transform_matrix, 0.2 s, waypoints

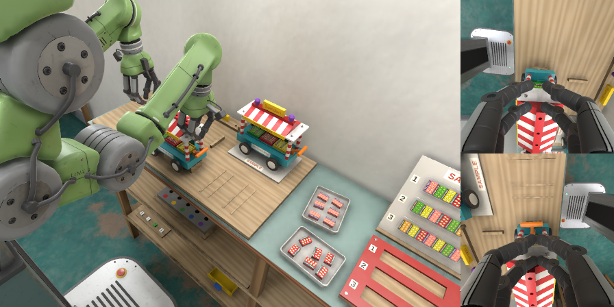R 419 -90 183, -1 15 -99, -100 -3 0, 0, tips 19 -8 146, 18 5 146, -18 6 146, -18 -7 146. L 417 126 197, 1 -13 -99, 100 8 -1, 11, tips 18 14 147, 18 -13 147, -18 -16 146, -18 14 147. Base. Camera -24 -585 732, 56 46 -69, 66 -75 4
right matrix: 0.025 -1.000 -0.006 0.419 -0.989 -0.026 0.147 -0.090 -0.147 0.002 -0.989 0.183; gripper: 0.000; thumb: 0.019 -0.008 0.146; index: 0.018 0.005 0.146; middle: -0.018 0.006 0.146; ring: -0.018 -0.007 0.146
left matrix: -0.084 0.996 0.005 0.417 0.987 0.084 -0.134 0.126 -0.134 -0.006 -0.991 0.197; gripper: 0.011; thumb: 0.018 0.014 0.147; index: 0.018 -0.013 0.147; middle: -0.018 -0.016 0.146; ring: -0.018 0.014 0.147
base: 0.000 0.000 0.000

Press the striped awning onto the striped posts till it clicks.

right matrix: 0.025 -1.000 -0.006 0.419 -0.989 -0.026 0.146 -0.090 -0.146 0.002 -0.989 0.183; thumb: 0.019 -0.006 0.145; index: 0.018 0.002 0.144; middle: -0.018 0.002 0.144; ring: -0.018 -0.002 0.144
left matrix: -0.031 0.999 0.009 0.414 0.990 0.032 -0.138 0.122 -0.138 0.004 -0.990 0.189; gripper: 0.002; thumb: 0.018 0.009 0.147; index: 0.018 -0.007 0.147; middle: -0.018 -0.012 0.146; ring: -0.018 0.009 0.147
